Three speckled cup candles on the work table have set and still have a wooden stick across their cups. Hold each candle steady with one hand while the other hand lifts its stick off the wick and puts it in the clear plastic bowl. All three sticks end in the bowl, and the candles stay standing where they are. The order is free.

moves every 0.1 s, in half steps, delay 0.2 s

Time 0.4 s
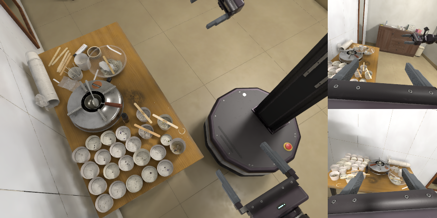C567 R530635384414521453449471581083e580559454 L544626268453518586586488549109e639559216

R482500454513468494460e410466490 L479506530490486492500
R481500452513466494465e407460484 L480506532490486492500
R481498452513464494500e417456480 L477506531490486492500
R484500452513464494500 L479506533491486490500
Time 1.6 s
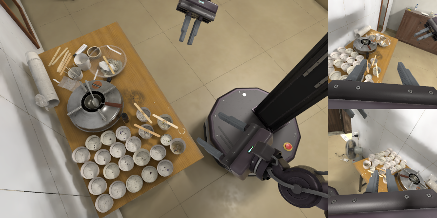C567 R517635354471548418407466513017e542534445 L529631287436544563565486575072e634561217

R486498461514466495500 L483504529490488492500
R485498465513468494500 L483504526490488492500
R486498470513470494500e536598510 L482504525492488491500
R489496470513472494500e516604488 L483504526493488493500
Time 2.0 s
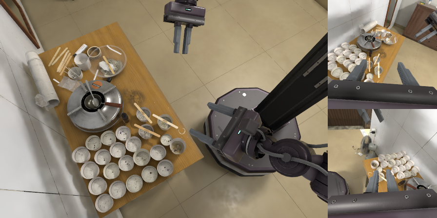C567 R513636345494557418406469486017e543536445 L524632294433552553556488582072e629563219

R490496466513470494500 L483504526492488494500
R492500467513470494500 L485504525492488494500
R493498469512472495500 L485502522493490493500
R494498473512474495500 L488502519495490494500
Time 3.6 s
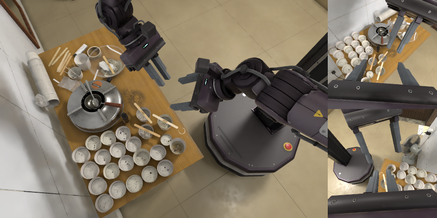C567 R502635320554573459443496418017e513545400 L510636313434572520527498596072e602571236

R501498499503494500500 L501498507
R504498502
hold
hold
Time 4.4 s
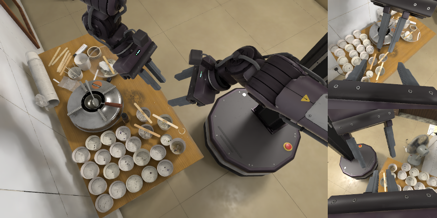C567 R500634318558574467450500413017e510538386 L508636315435574516524500597072e598572240

hold
hold
hold
R503500500
R503504500 L503504500
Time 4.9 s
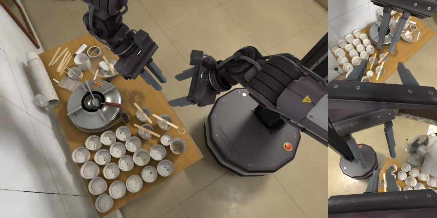C567 R500634318558574466450500413017e510538386 L508636315435574516524500597072e598572240

R503512500e499516487 L503512500e499512501
R504522499e499528490 L503522500e497524500
R504532499e500538492 L501532499e497536500
R503538500e499544490 L501540499e499540501
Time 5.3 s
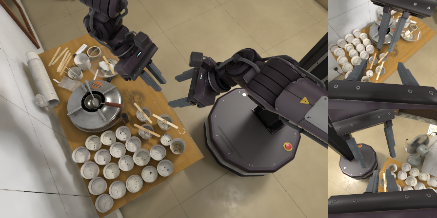C567 R500636318558574467450500413017e510539386 L508639315435574516524500597072e598573240

R503546500e501546486 L503548500e500542503
R503544500e499544487 L503542500e499538501
R504540502e501542489 L503540500e499538501
R504532499e500538492 L501532499e499536501
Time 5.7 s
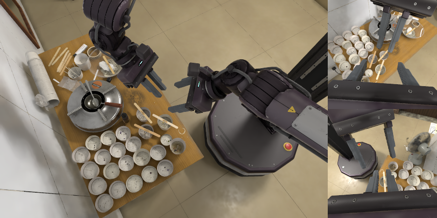C567 R500646318558574467450500413017e510548386 L508649315435574516524500597072e598581240

R504532499e499538490 L503534500e499536501
R503532500e499538490 L501532499e497536500
R503534500e499540490 L504534499e497538500
R503538500e499542490 L503536500e500540500
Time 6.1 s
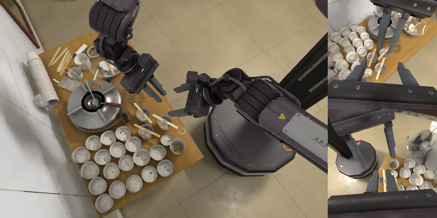C567 R500654318558574467450500413017e511557386 L508657315435574516524500597072e598589240

R503536500e499540490 L501538499e499538501
R503536500e499540490 L501536499e499536501
R504530499e500536492 L503530500e497536500
R504534499e500540492 L503534500e499538501
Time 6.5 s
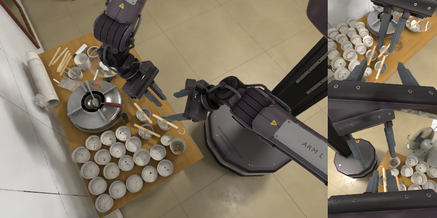C567 R500663318558574467450500413017e510565385 L508665315435574516524500597072e598597240

R503536500e499540490 L501536499e499538501
R503536500e499540490 L503536500e499536501
R503532500e500538492 L503534500e497536500
R503534500e500540492 L503534500e497538500
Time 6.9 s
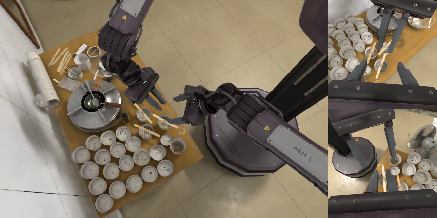C567 R500671318558574467450500413017e511573385 L508673315435574516524500597072e598605240

R503536500e500542492 L503536500e500540500
R503536500e500540492 L501536499e500538500
R503534500e500538492 L503534497e500536500
R503532500e500538492 L501534499e500536500
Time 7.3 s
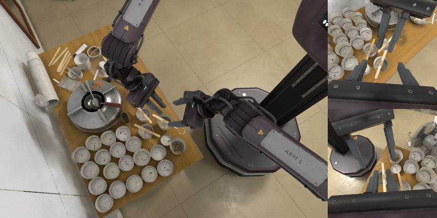C567 R500679318558574467450500413017e510581385 L508681315435574516524500597072e598614240

R504532499e500536492 L503532500e499536501
R503532500e500538492 L503532500e497536500
R503530500e499538493 L501530499e497536500
R503526500e499534496 L501526499e499536499
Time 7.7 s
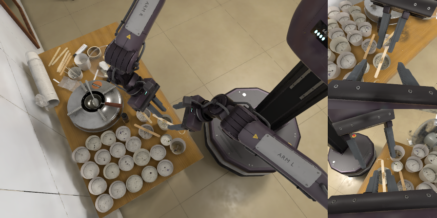C567 R500687318558574467450500413017e510589385 L508689315435574516524500597072e598622240

R503516500e500524494 L503516500e499526499
R503506500 L503506500e497510500
Le499502501
hold
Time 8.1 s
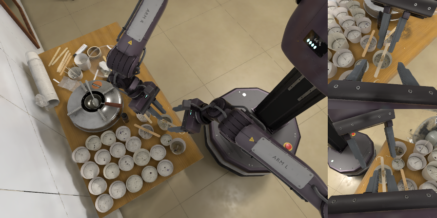C567 R500692318558574467450500413017e510596386 L508694315435574516524500597072e598629240

hold
hold
R503502500 L499506501
R504504499 L493514504
R506508497 L486526505
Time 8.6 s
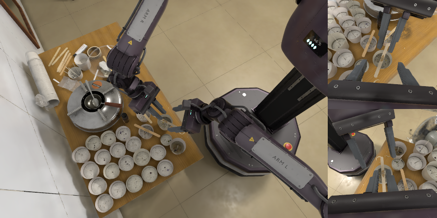C567 R500692318558574466450500413017e510596386 L508694315435574516524500597072e598629240

R507512496 L478536506
R509516495 L478536506
R509516495 L483528505
R509516498501498501500 L487520504
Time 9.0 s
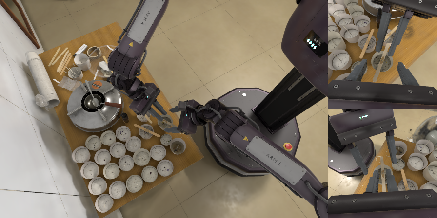C567 R501694317558574466450500413017e511597386 L505699316435574516524500597072e596630243

R510518496 L491516502501500501484
R512518495 L496508501
R512518495
R512518495 L503498500
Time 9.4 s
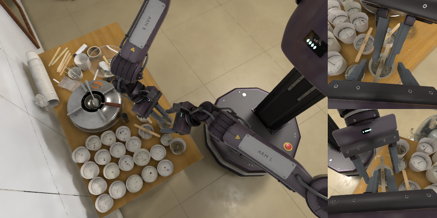C567 R502698316558575467451500413017e511599384 L501705317435574516524500597072e594632247

R510516496
hold
R501500499
R501498499500500500483
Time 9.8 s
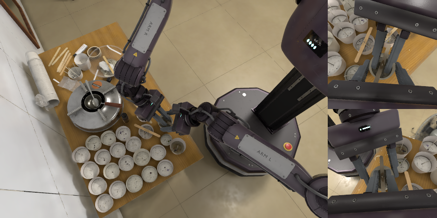C567 R504702315558575468451500413017e511602383 L501705317435574516524500597058e594632247

hold
R504500502
hold
hold
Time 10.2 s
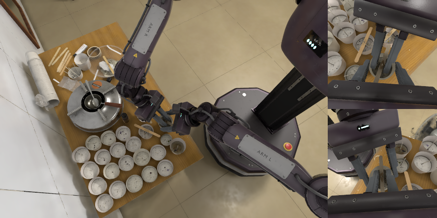C567 R504702315558574467451500413017e511602382 L501705317435574516524500597058e594632247

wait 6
R501498501 L501498501
hold
hold
hold
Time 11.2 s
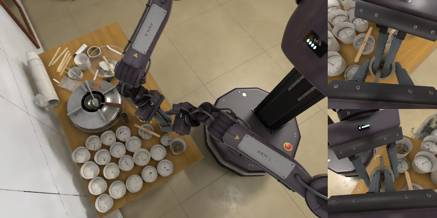C567 R504702315558574467451500413009e511602383 L501705317435574516524500597058e594632247

R501494499
R501490499
R503482500
R503474500
R504472499
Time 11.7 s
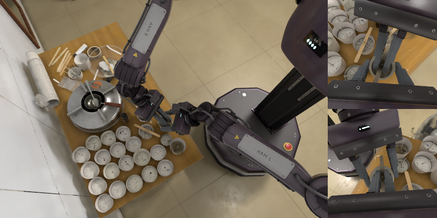C567 R504701316558574468451500413009e511602383 L501705317435574516524500597058e594632247

R504474499
R503482500
R501490499
R503496500
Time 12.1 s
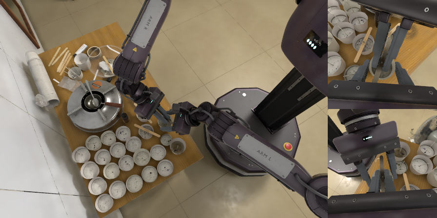C567 R504696315558575467451500413009e511598385 L501705318435574516524500597058e594632247

hold
hold
L501498499500500500514
hold
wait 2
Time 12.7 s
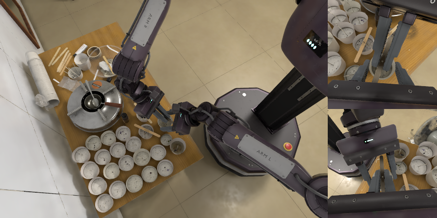C567 R504695316558574467451500413009e511598385 L501705317435574516524500597058e594632247

hold
hold
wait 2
R501496499 L504496499
R500492500 L506494497
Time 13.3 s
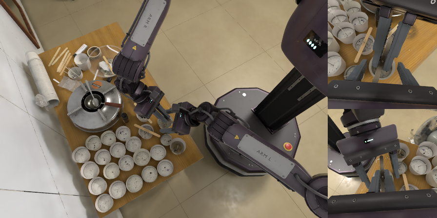C567 R504695316558574467451500413009e511598385 L501705317435574516524500597072e594632247

R495480507500504500500 L511484498
R487466515500508500500 L520468495
R475464526500514500500 L527454494500502500500
R465474539500524500500 L530444494500506500500
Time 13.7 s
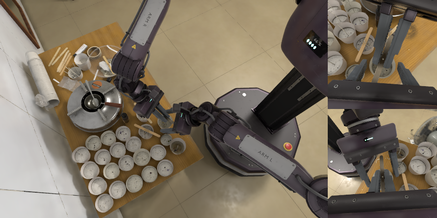C567 R503693316558574467450500413009e511597387 L502704317435574516524500597072e594631246

R458482549500532500500 L526446498500512500500
R453486553500538500500 L515458505499522499500
R453490553500538500500 L505472509499526499495
R451494553500538500500 L504484507500522500500
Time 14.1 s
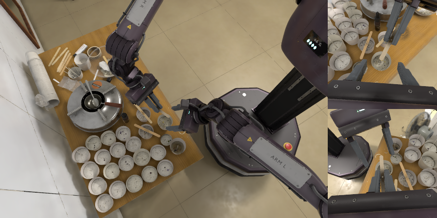C567 R496688324551575457436500423009e512595398 L508693316436574519528500596072e597628240

R452496554500538500500 L503490503500514500500
R452498554501538501500
R451498556501538501500 L501498501
R452498557500538500500
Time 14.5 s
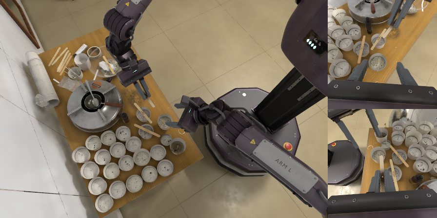C567 R484687336537574445417501445009e517596413 L508689318440575529543500590067e597624238

R451498556499538501500
R451498556499538501500
R449496557500538500500
R450498558501538501500
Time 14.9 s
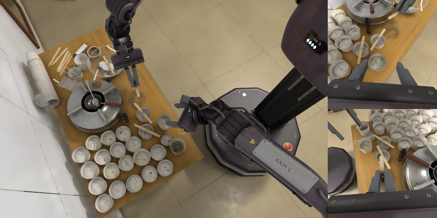C567 R473686348519575436404500471009e522597424 L508689318440575529544500590067e597624238

R450498558501538501500
R450500558501538501500
R450502558500538500500
R452510557499538501500
